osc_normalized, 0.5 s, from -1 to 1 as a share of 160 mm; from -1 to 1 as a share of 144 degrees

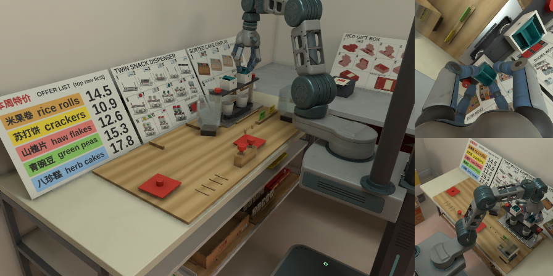R 597 -202 214, 7 0 -100, 100 -1 7, 36, tips 0 -27 158, 39 0 157, 0 28 159, -39 0 158. Base. Camera -133 1082 607, 52 -72 -45, -81 -59 2

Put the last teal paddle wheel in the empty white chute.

[0.004, 0.000, -0.065, 0.003, 0.002, 0.000, 0.73, 0.000, 0.000, 0.000, 0.000, 0.000, 0.000, 0.000, 0.000, 0.000, 0.000, 0.000, 0.000, 0.000, 0.000, 0.000]
